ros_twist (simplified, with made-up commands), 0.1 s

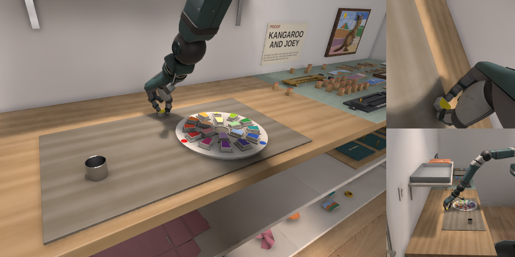R 735 90 25, 14 -23 -96, 89 46 2, 8, tips 15 30 124, 16 62 126, 6 43 74. Base. Camera 134 352 318, 74 -46 -48, -51 -86 4

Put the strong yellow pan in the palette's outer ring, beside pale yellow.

twist: {linear: {x: -0.004, y: -0.002, z: -0.002}, angular: {x: -0.62, y: -0.43, z: 0.76}}
gripper: {position: 0.000}
thumb: {thumb_x: 0.000, thumb_y: 0.019, thumb_z: -0.004}
index: {index_x: 0.004, index_y: -0.016, index_z: -0.005}
middle: {middle_x: 0.000, middle_y: 0.000, middle_z: -0.010}
cmd_vel: {linear: {x: 0.000, y: 0.000}, angular: {z: 0.00}}
